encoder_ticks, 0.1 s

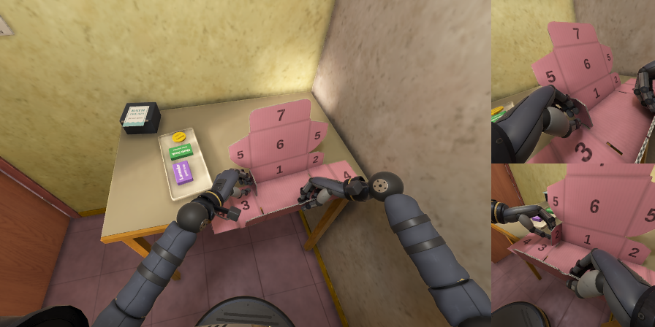R joints 8 34 -17 101 73 -67 -3, 441 -149 838, -33 49 -81, 86 51 -4, 0, tips 15 41 124, 20 53 125, 4 54 125, -13 53 122, -27 49 109. L joints -5 12 -25 110 11 -31 28, 491 21 848, 33 -54 -77, -91 4 -42, 8, tips 15 -35 124, 21 -58 125, 4 -59 126, -12 -59 121, -28 -61 109. Torso joints 739. Base. Head 3 52. Camera 124 5 1443, 61 4 -79, 6 -100 0
2139,2433,1857,3197,2880,1282,2014,0,15,41,124,20,53,125,4,54,125,-13,53,122,-27,49,109,1992,2180,1764,3294,2177,1690,2361,8,15,-35,124,21,-58,125,4,-59,126,-12,-59,121,-28,-61,109,739,0,0,2048,2088,2645

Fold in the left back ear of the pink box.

2141,2432,1854,3195,2878,1280,2018,0,18,72,108,19,35,116,4,47,121,-12,50,121,-27,49,108,1987,2074,1753,3269,1992,1658,2456,8,15,-35,124,21,-58,125,4,-59,126,-12,-59,121,-28,-61,109,739,0,0,2048,2087,2645
